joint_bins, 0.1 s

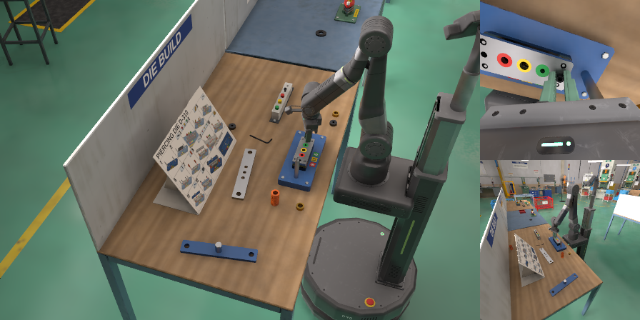R joints -4 17 125 0 38 162, 324 -44 84, 1 0 -100, 38 -93 0, 12. Torso joints 475. Base. Camera 82 1444 1493, 24 -65 -72, -95 -32 -2

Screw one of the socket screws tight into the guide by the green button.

128 128 128 129 128 128 50 128 128 128 128
